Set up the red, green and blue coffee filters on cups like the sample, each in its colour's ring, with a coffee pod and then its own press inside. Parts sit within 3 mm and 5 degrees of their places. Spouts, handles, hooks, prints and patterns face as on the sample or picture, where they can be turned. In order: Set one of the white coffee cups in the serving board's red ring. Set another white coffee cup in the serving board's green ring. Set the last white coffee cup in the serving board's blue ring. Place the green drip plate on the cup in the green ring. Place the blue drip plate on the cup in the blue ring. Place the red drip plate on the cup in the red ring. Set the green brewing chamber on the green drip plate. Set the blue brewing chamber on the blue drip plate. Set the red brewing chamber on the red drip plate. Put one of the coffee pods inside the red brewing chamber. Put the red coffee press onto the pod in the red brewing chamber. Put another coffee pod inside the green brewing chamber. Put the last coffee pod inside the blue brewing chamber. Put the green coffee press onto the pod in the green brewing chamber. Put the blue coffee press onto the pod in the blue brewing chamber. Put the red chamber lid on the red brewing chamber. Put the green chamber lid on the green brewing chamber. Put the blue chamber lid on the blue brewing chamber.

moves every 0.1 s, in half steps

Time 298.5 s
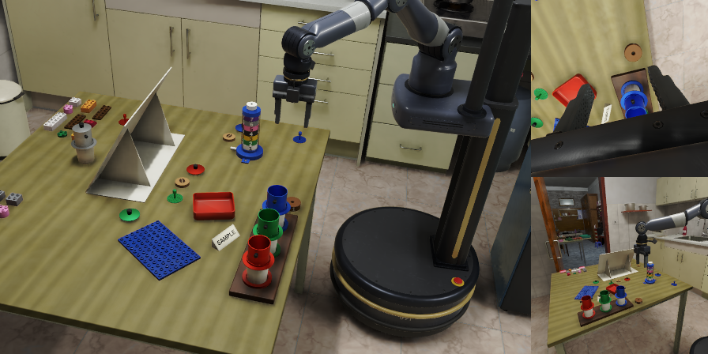C534 R529693601500600499598500482068e592616654

B503493500
B507485500
B512474500
B517463499
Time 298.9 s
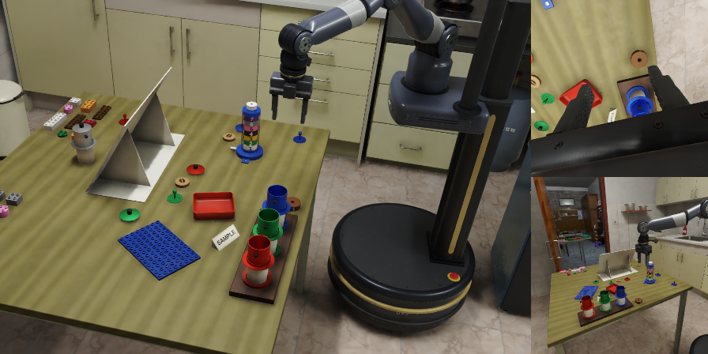C534 R527693609500600500598500482068e590616661

B520455499
B522450499
B525445500
B526443499
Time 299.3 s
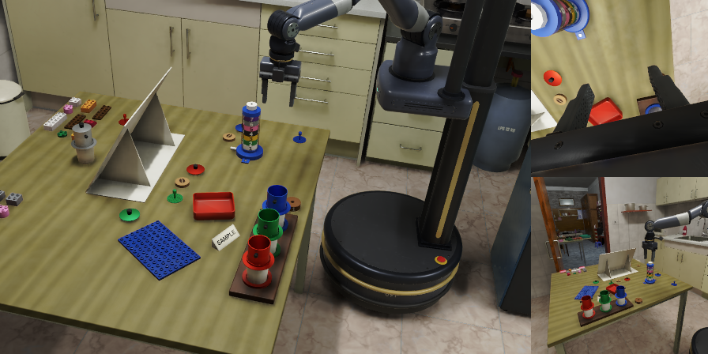C534 R519693634500600499598500482068e583616684

B526441499
B526441499
B525444499
B524448499
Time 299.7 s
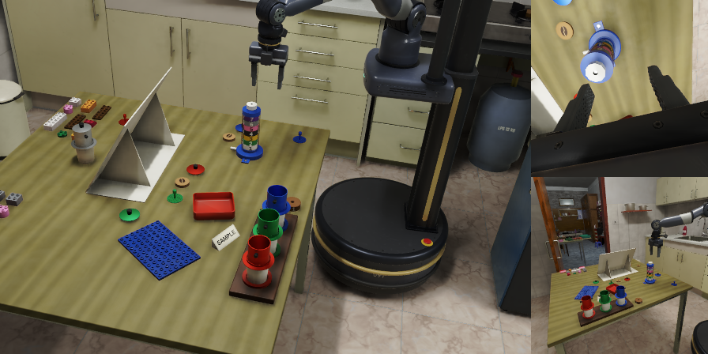C534 R511693661500600499598500482068e575616711

B521454500
B517462500
B513471499
B509480499
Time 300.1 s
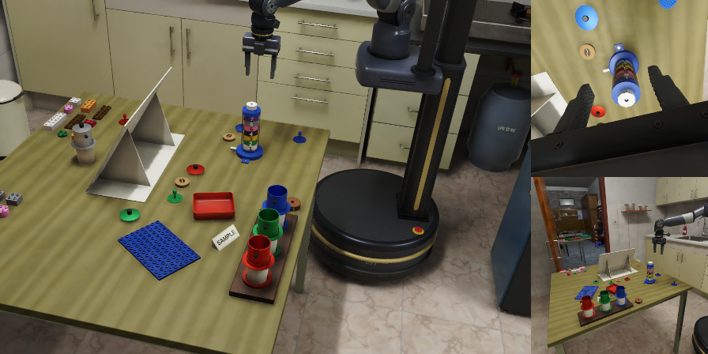C534 R506693678500600499598500482068e570616729

B504490500
B504497500
B510498500
B520496501
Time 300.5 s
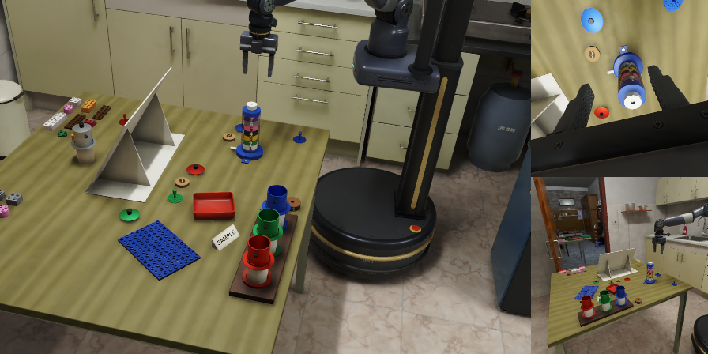C534 R504693679500600500598500482068e567616732

B530493501
B539491501
B547489501
B553487502
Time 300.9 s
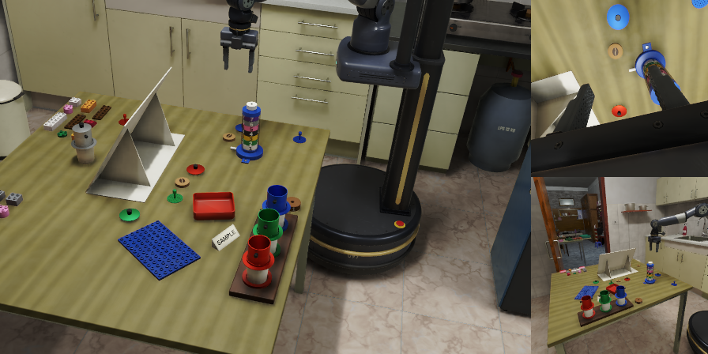C534 R489693685500600500598500482068e552616738

B558486502
B562486501
B564485501
B564485502
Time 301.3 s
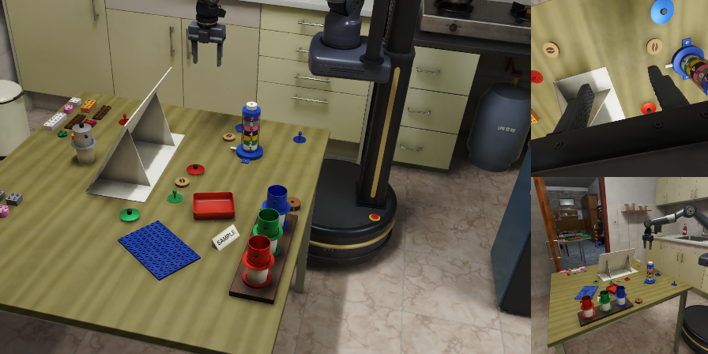C534 R460693696500600500598500483068e526616748

B564485502
B563485502
B559486501
B555487501
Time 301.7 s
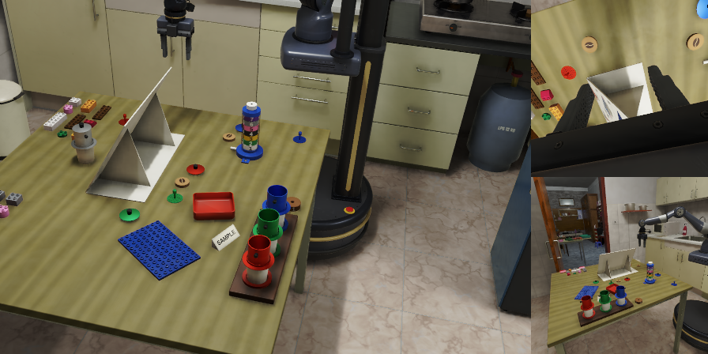C534 R434693705500600499599500483068e500616758

B548489501
B541491501
B533492501
B524494501
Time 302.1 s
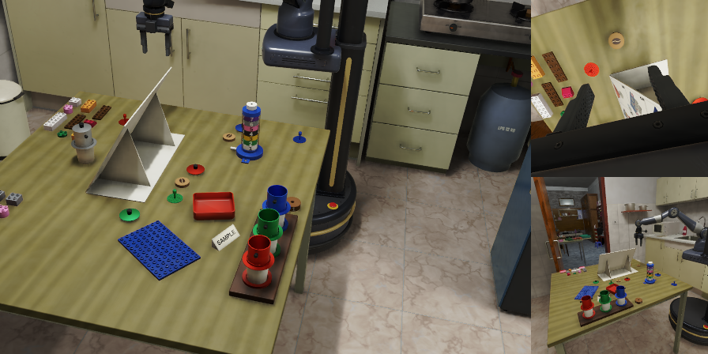C534 R418693711500600499599500483068e482616764

B515497501
hold
hold
hold
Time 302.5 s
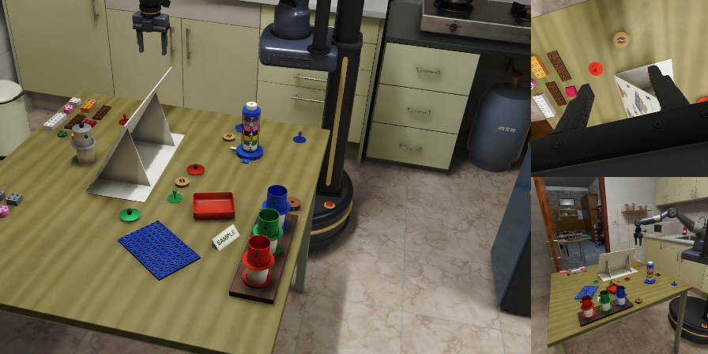C534 R417693711500600500599500484068e479616765

hold
hold
hold
hold
R506512501500502500488
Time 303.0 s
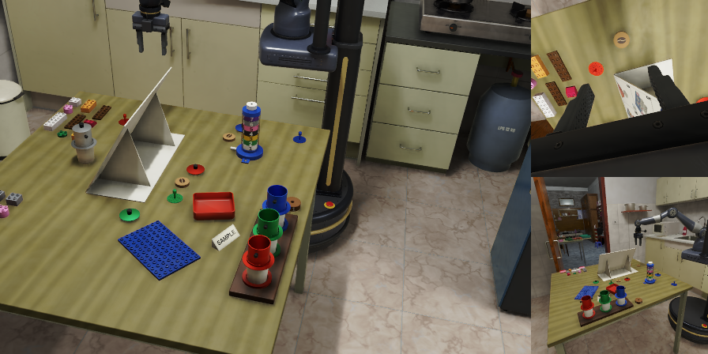C534 R416693711500600499599500484068e479616765

R512530499500504500500
R510558500500506500500
R504582501500508500500
R502596502500510500500
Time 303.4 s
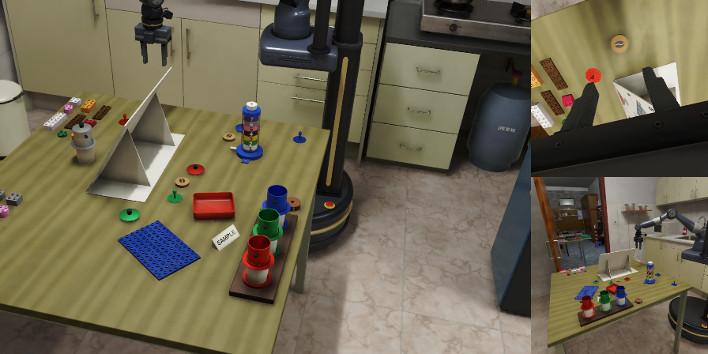C534 R418706711500600500598500479056e477620764

R502598502498510500500
R502596502498510500500
R502598502500512502500
R502596502500510502500
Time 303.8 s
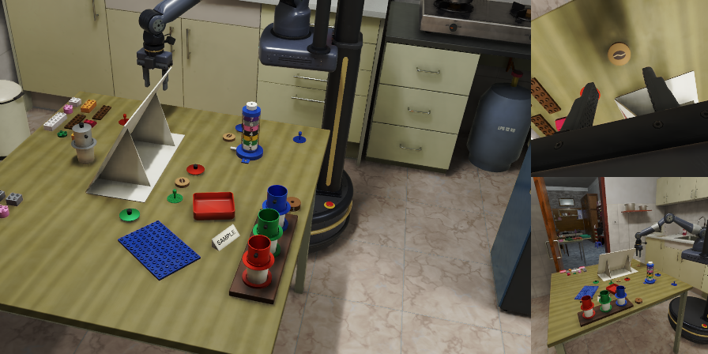C534 R417725711500600499596500472056e473630760

R502590502500508500500
R500568502500508500500
R500546502498506500500
R502520502
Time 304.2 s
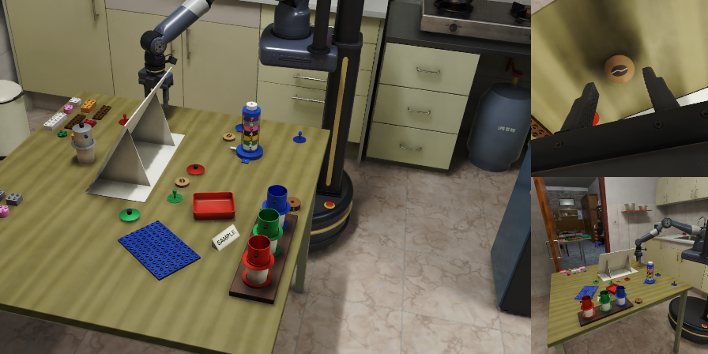C534 R417744711500600500594500465056e471640758

R502504502
hold
hold
R502510502
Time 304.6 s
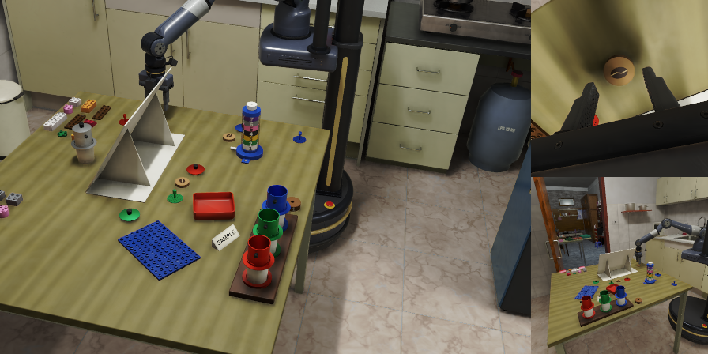C534 R417745710500600499594500465056e471640758

R502522502
R500530502
R500530502
R500526502
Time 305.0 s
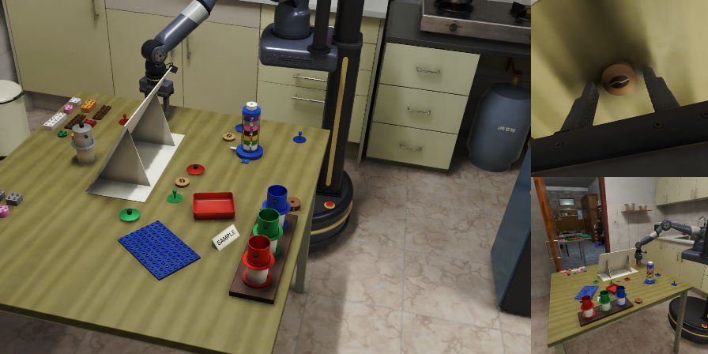C534 R417752711500600499594500465056e470645757

R502518502
hold
hold
hold
R500498502500500500497
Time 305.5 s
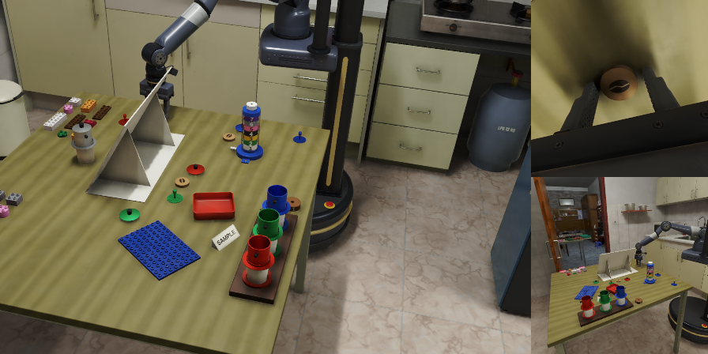C534 R417754711500600499594500465056e469646757

R500498502500500500496
hold
R502498502500500500497
hold
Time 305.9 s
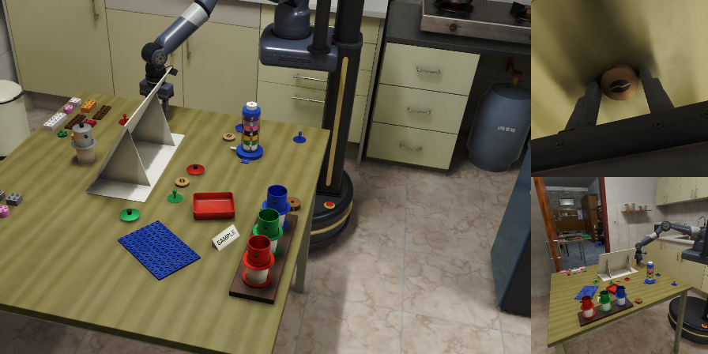C534 R417754711500600499594500465049e469647757

R502498502500500502497
hold
R502498500500500500497
hold
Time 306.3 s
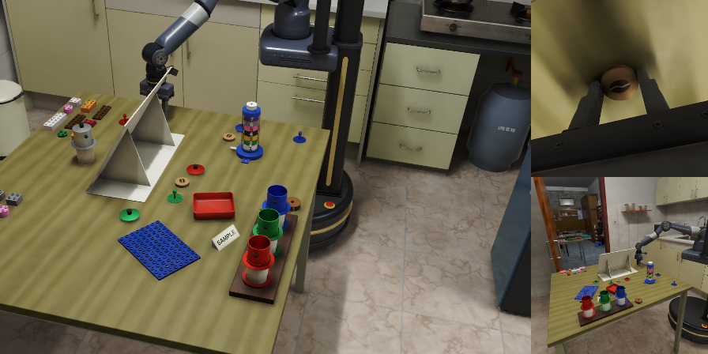C534 R417754711499600500594500465043e469646756

R500498502500500500497
hold
hold
R502488502
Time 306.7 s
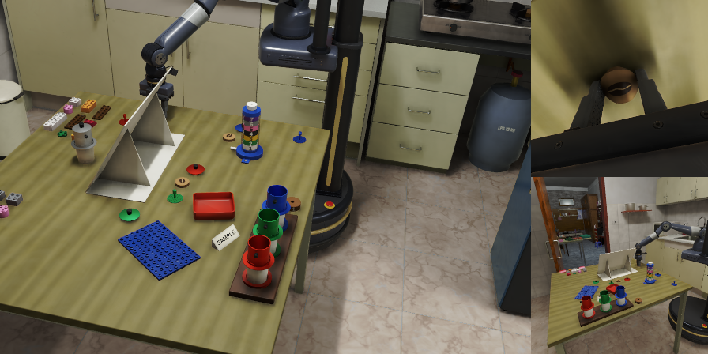C534 R417754711500600500594500465041e469647756

R502468502
R502456502500490500500
R502456502500476500500
R502460502500468500500
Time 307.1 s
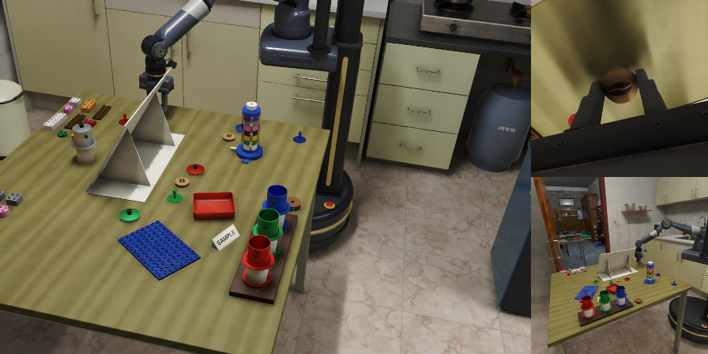C534 R418746711500600500596500474041e470641757

R500460500500466500500
R502460502500464500500
R502460502500464500500
R502460502500464500500
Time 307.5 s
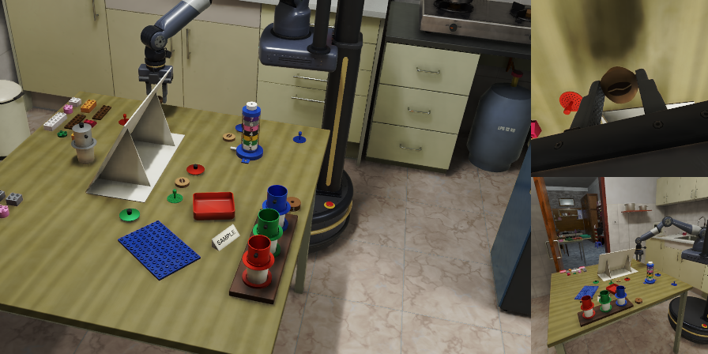C534 R418738711500600500600500500041e472635759

R502460502500464500500
R502460502500466500500
R500460502500466500500
R500460502500464500500
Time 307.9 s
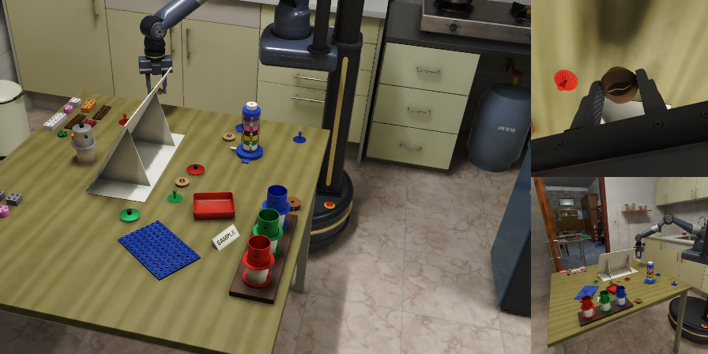C534 R418729711500600500596501527041e473630760

R502460502500464500500
R502460502500464500500
R502460502500466500500
R502462502500466500500
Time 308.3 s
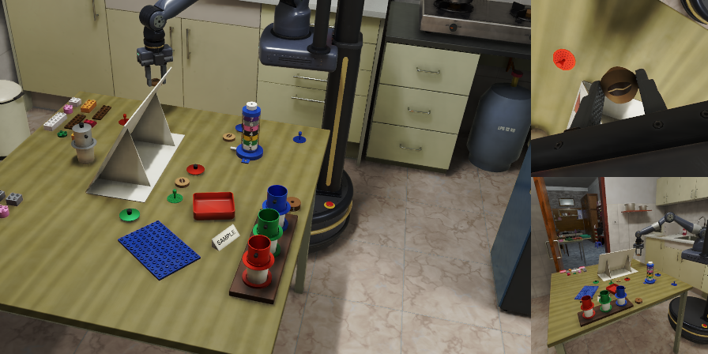C534 R418721711499600499585501552041e475625761

R502460502500464500500
R502460502500464500500
R503460503500466500500
R503460503500466500500
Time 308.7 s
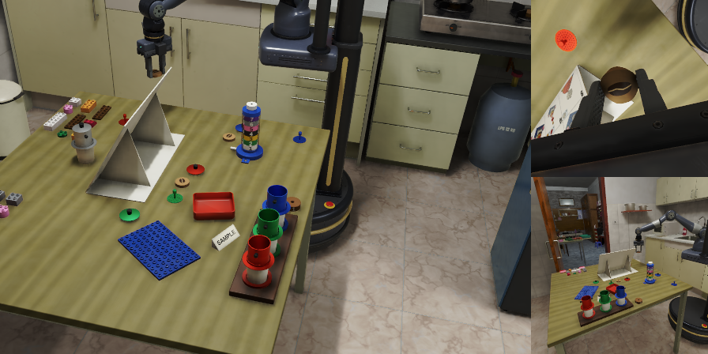C534 R418713711500600499570501571041e477621763

R503460503500464500500
R502460502500464500500
R504462501500466500500
R507464505500466500500
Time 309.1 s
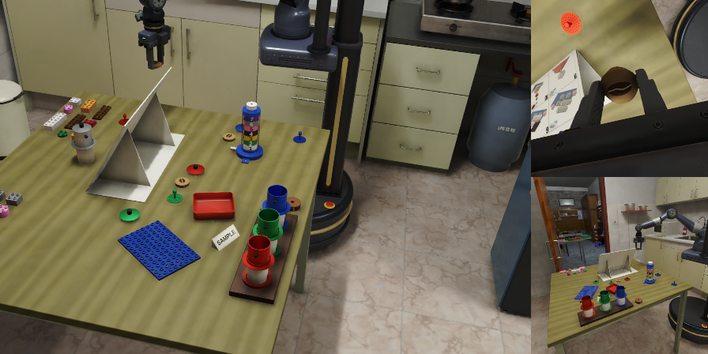C534 R418704711500600499546501589041e478618764

R515472511500464500500
R518484515500470500500
R517492513500478500500
R512496510500486500500
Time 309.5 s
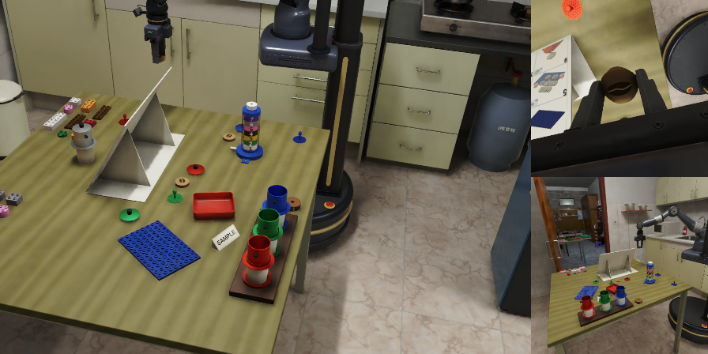C534 R421700713500600499524501597041e481613766

hold
hold
R502500502
hold
B498501500
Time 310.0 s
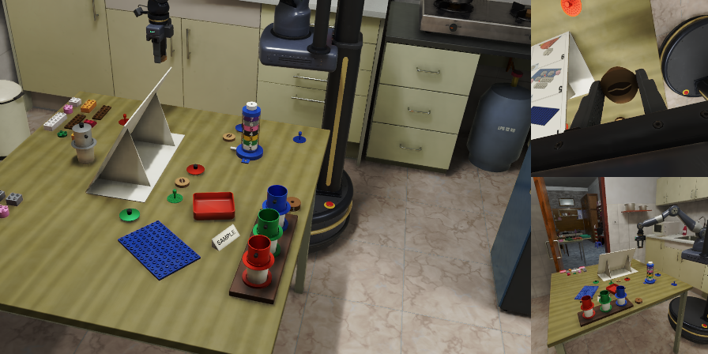C534 R422700714500600499522501598041e481612766

B491502500
B482505500
B473508500
B464510500
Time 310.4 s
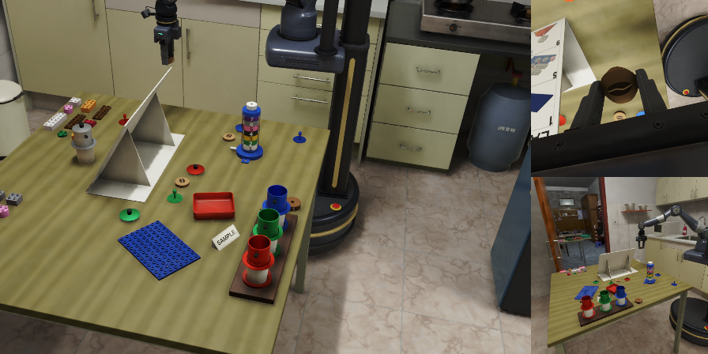C534 R431700710500600499522501598041e488612764

B456512500
B450514499
B445516499
B441517500
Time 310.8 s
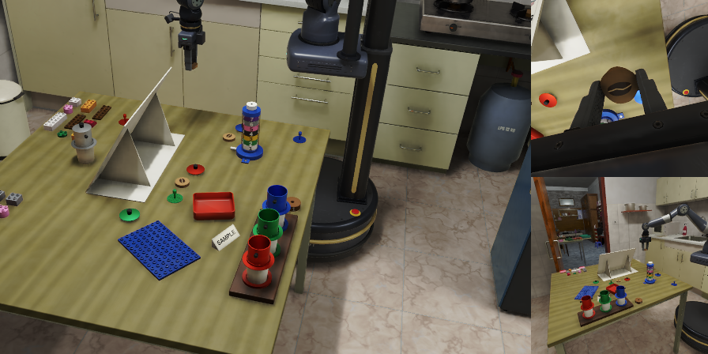C534 R452700701500600499522501598041e509612755

B437517500
B435518500
B435518500
R500498502 B436518500
